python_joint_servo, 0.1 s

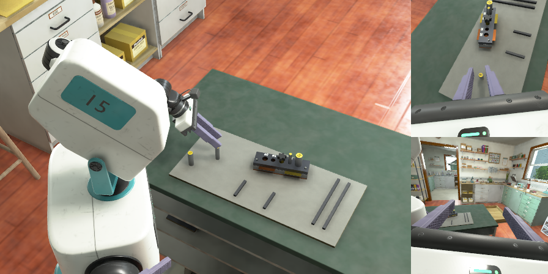R joints -4 52 112 142 -41 94 23, 191 -297 466, 84 54 -7, 53 -84 -8, 128. L joints 56 115 -83 129 -101 25 9, 377 441 95, 61 -13 -79, -22 -98 0, 30. Torso joints 347. Base. Camera 161 -837 1363, 10 71 -70, 98 -19 -5
right.servo_j([-0.073, 0.904, 1.961, 2.477, -0.713, 1.635, 0.404])
right.gripper.move(0.128)
left.servo_j([0.983, 1.999, -1.444, 2.254, -1.765, 0.438, 0.159])
left.gripper.move(0.030)
torso.move(0.347)
base.move(0.000, 0.000, 0.000)

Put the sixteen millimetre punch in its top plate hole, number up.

left.servo_j([0.981, 1.993, -1.446, 2.250, -1.773, 0.438, 0.164])
